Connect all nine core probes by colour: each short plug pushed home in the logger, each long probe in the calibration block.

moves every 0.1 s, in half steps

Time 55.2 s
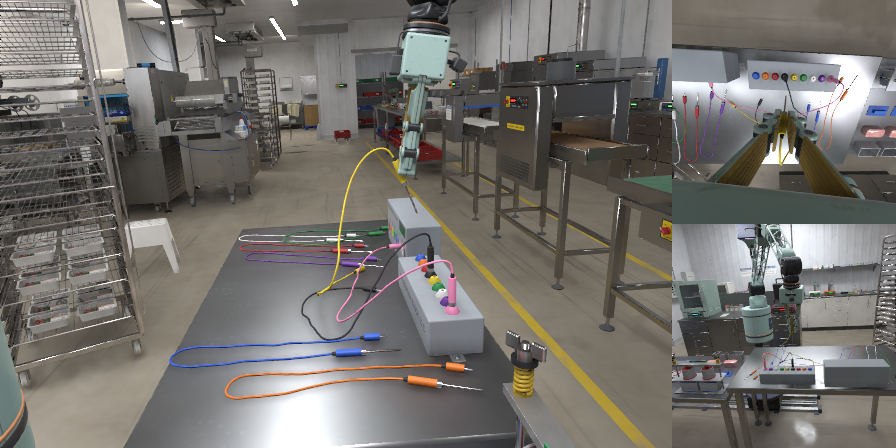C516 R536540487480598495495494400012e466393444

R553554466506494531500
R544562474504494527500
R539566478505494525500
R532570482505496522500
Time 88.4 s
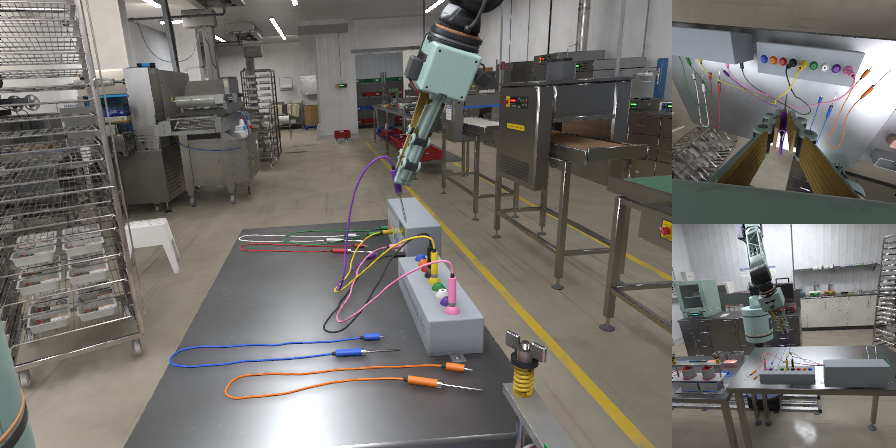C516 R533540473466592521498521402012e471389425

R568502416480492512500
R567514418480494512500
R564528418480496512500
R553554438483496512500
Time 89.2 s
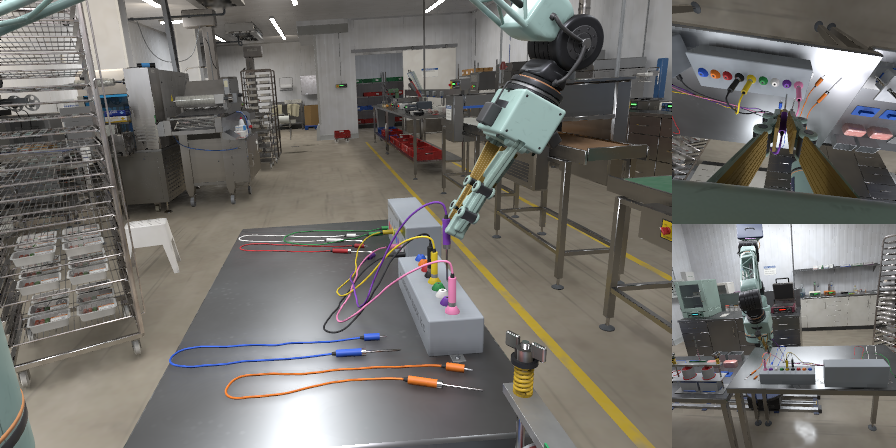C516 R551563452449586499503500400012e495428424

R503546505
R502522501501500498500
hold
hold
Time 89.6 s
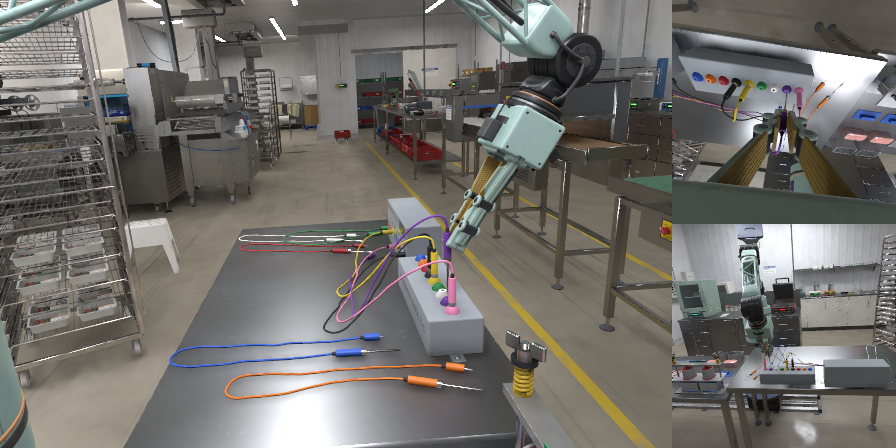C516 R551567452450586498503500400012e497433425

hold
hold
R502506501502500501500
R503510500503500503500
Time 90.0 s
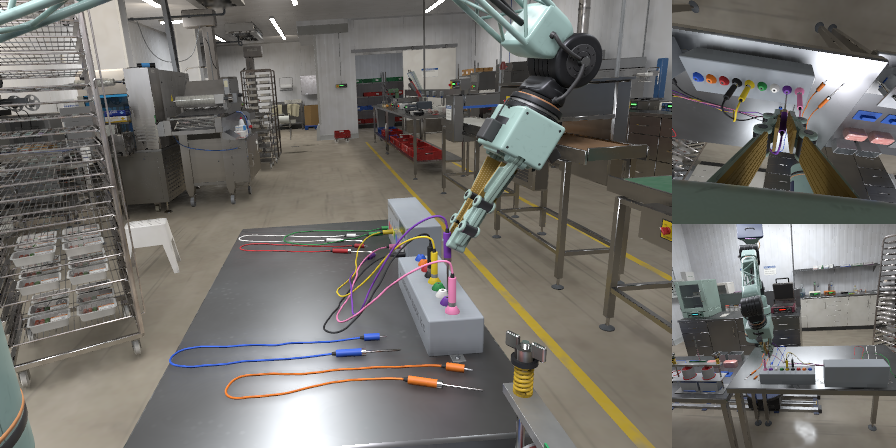C516 R552568452449586499503501400012e497433425

R501512498
R498510499
R500510500
R502510501
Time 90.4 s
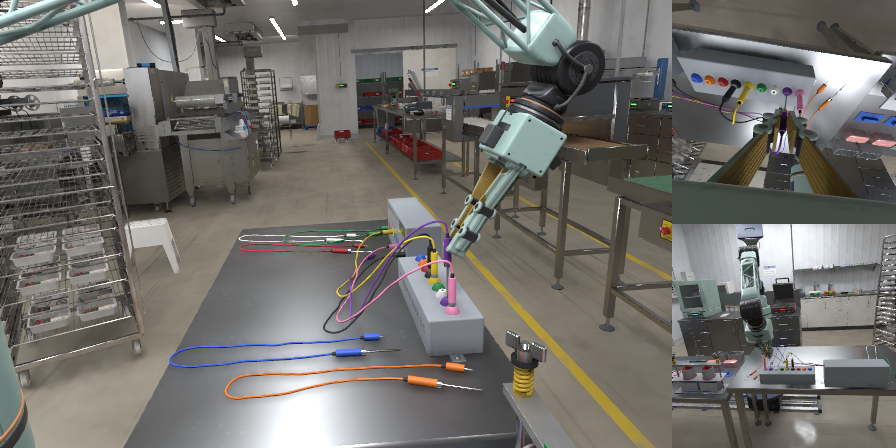C516 R552570452449586500503502400012e498435424

R500506500
R500502500
hold
hold
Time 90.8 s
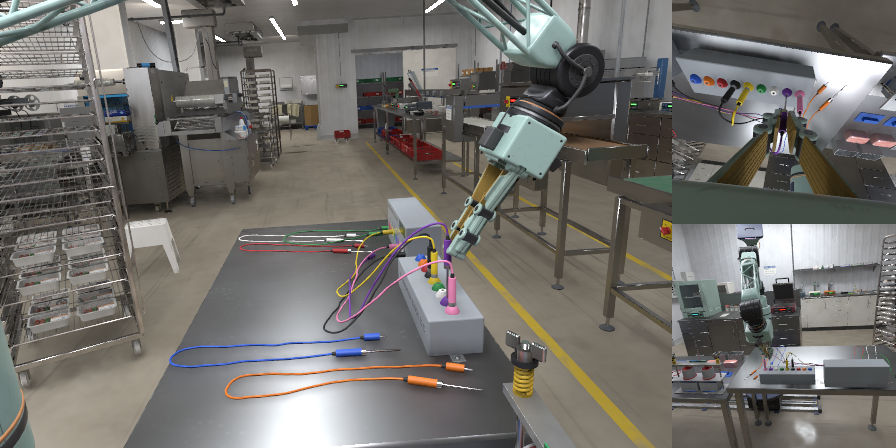C516 R552571452449586500503501400012e498436425

R500520500
R500542500
R500558500
R500558500
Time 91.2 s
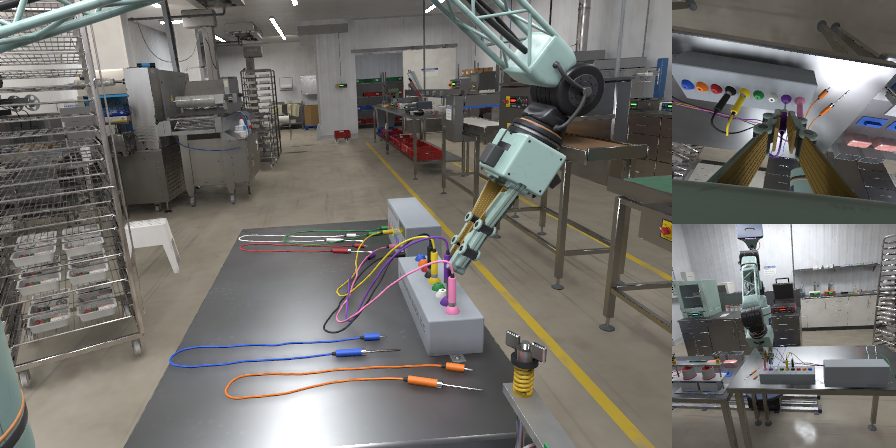C516 R552578452448586499503501400012e500441425

R500554500
R500554500
R500542500
R499530502
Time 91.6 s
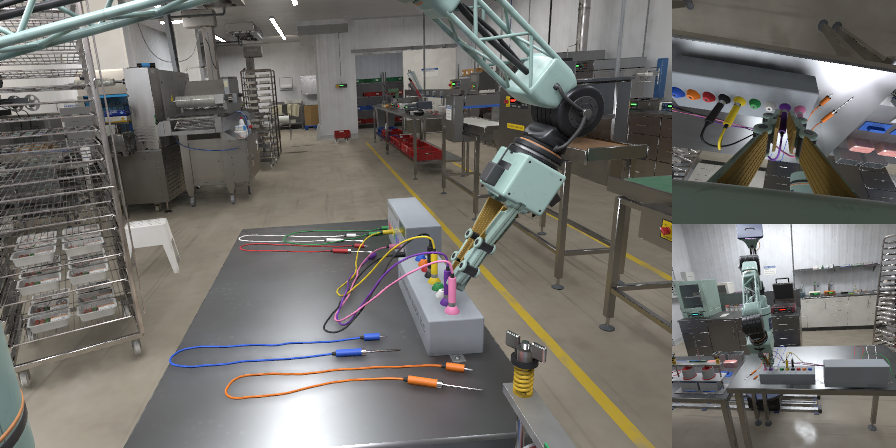C516 R552586452447585500503501400012e502448425

hold
hold
R499512502
R499502502
hold
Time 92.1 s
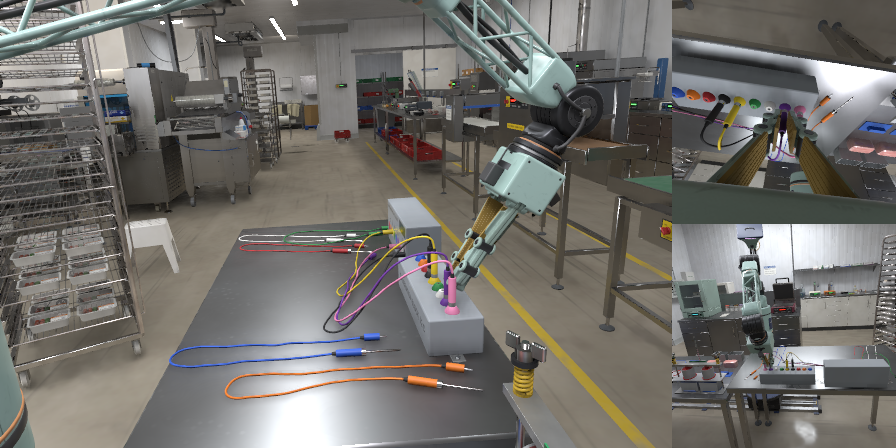C516 R552586452448585500503501400012e502447425

hold
R500502500500500500510
hold
hold
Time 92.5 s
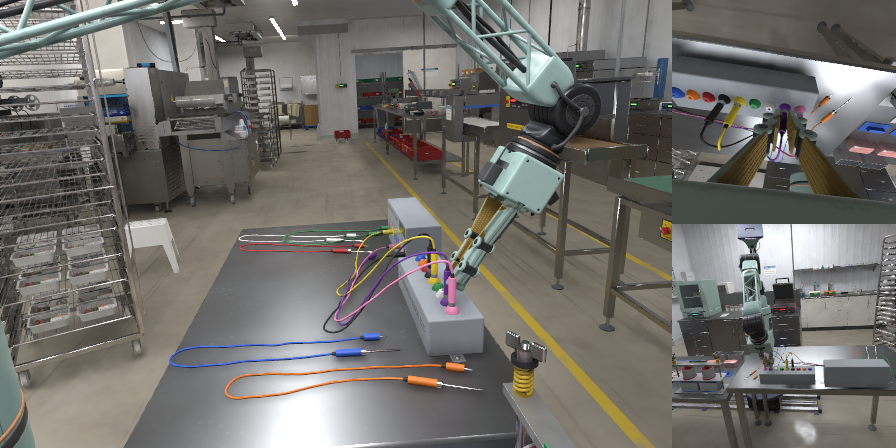C516 R552586452449586499503501400013e502446426

hold
hold
hold
R502486501
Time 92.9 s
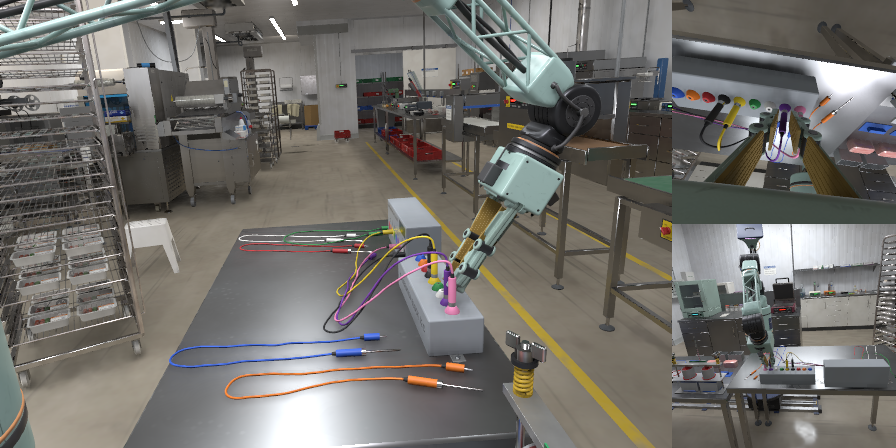C516 R552586452449586499503501400023e502446425

R503464503
R504434508501498498500
R499410517501496498500
R492402532503492497500
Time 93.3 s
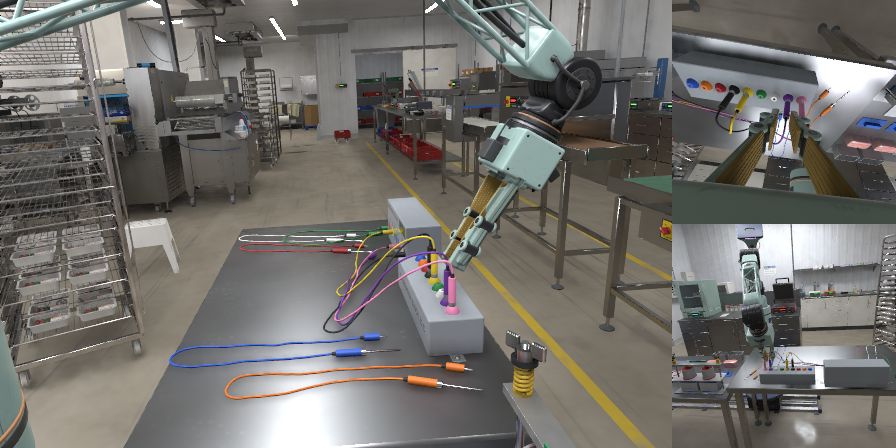C516 R552573454450586500504502400023e498437426

R485408550504486493500
R477432572505482491500
R471464593505478491500
R468494603505476491500
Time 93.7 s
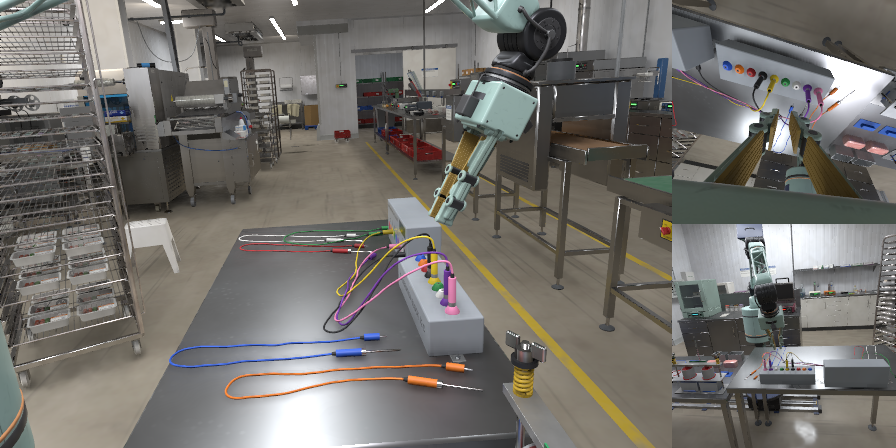C516 R547558469456590497518505402023e489423435

R468510606506478489500
R467514604507478488500
R468520603509478486500
R469522604509478486500
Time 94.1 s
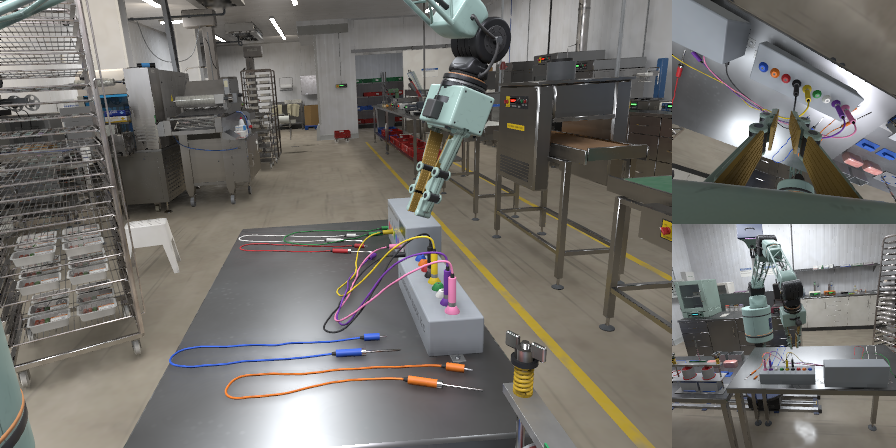C516 R541561492465594493535506407023e481420450

R468522603509478486500
R467522604509478486500
R467522604509478486500
R467522604509478486500
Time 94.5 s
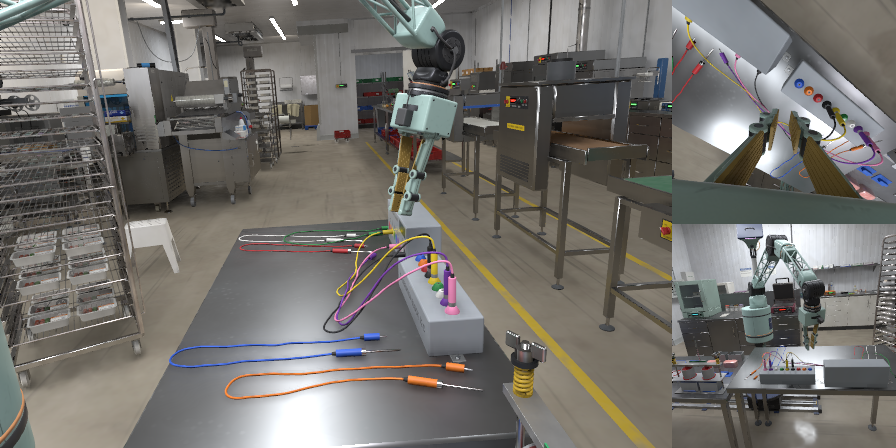C516 R534566515475597492552506415023e472420465

R468524603509478486500
R468528603510478485500
R469534601510476485500
R470544597509476486500
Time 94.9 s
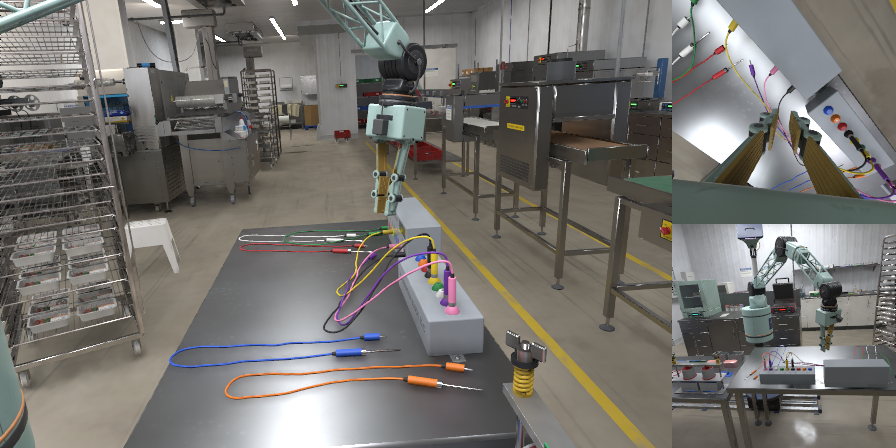C516 R526572537486599493567504426023e463423478

R472558591510478488500
R476572581511478486500
R477580572511480486500
R479582563509484489500
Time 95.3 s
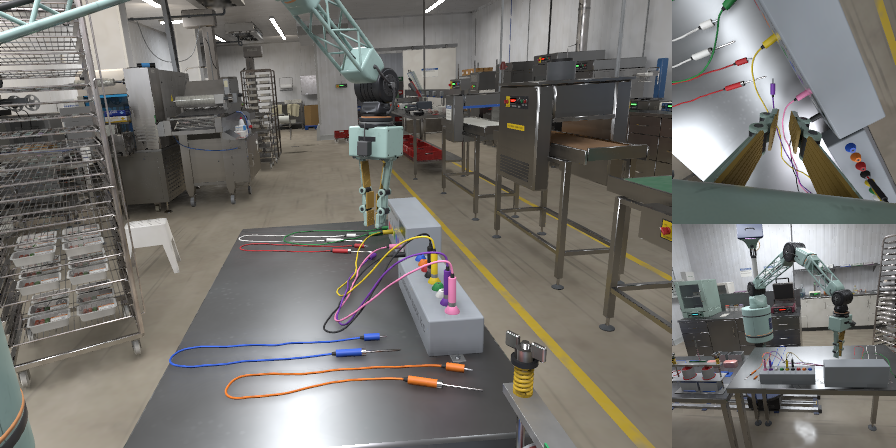C516 R521586555496600497579502438023e458432490

R485584553506488492500
R490568538505494494500
R494546526
R498524512504500498500
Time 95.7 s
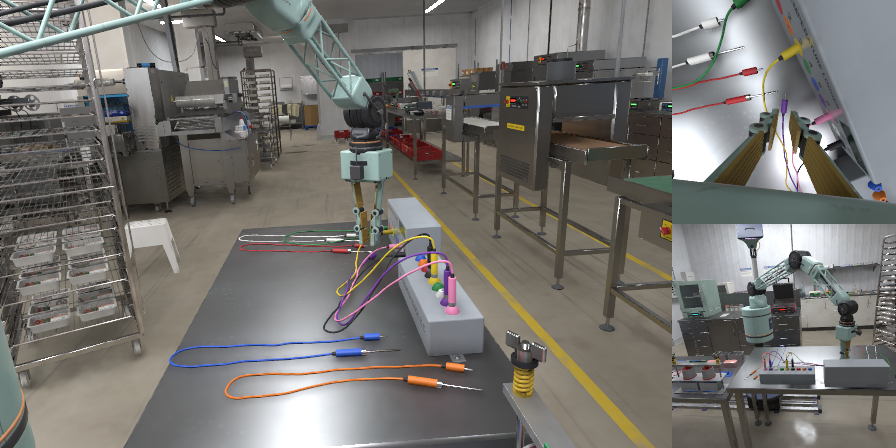C516 R518600564499600498582500443023e456443497

R500510503
hold
hold
hold
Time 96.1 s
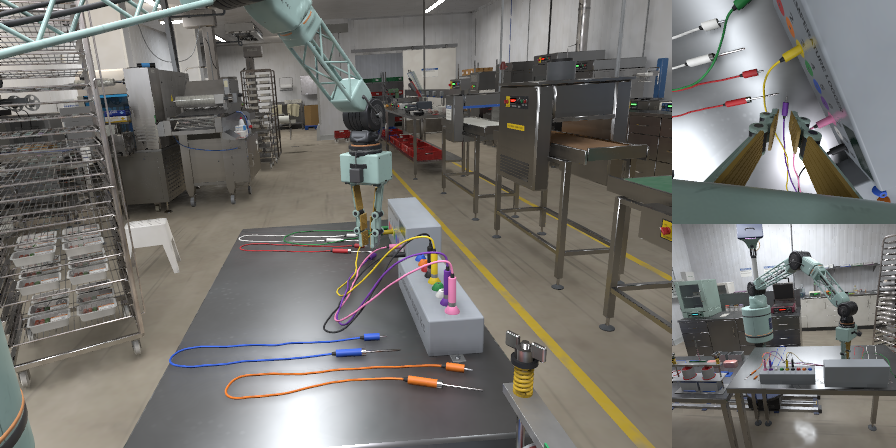C516 R518602565500600500582500443023e456444497

hold
R502514501500498500500
R502530501
R502542501500498500500
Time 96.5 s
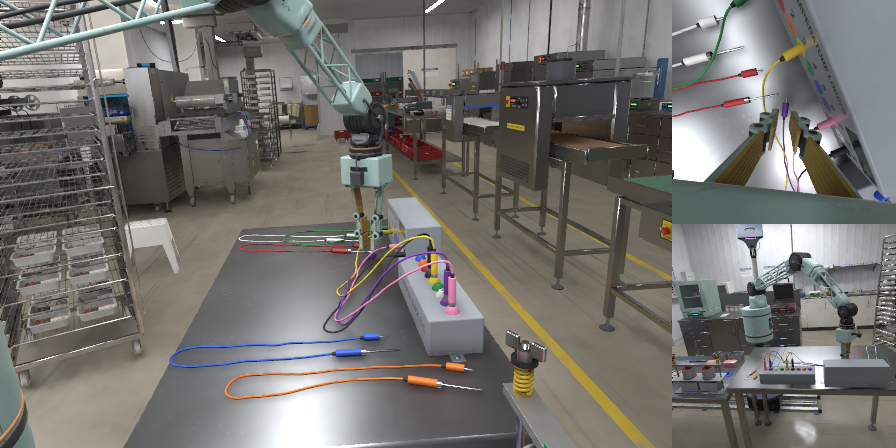C516 R518605565500600499583500444023e457446498

R502538501501498498500
R500528500501498498500
R500520500
hold
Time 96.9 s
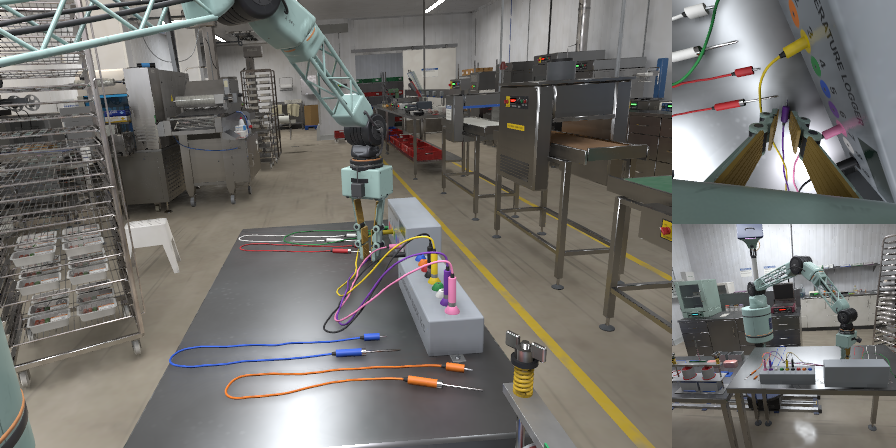C516 R518612565500600499583500445023e457451499

hold
hold
hold
R500500500500500500477
hold
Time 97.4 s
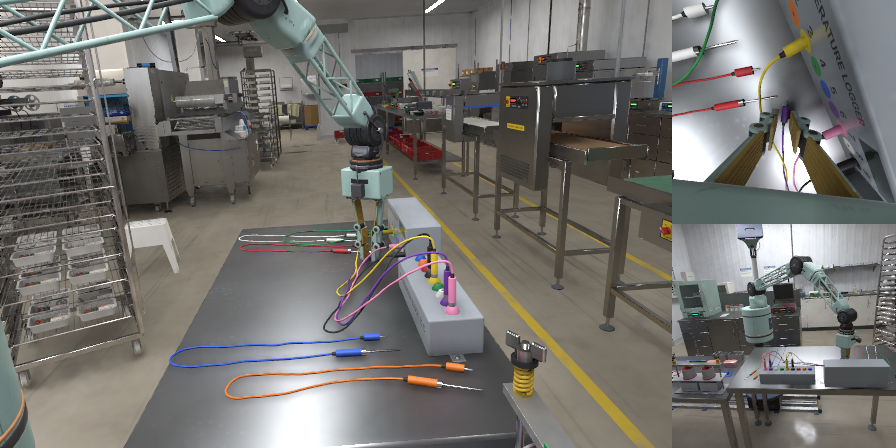C516 R518612565500600500583500445023e457451499

hold
hold
hold
hold
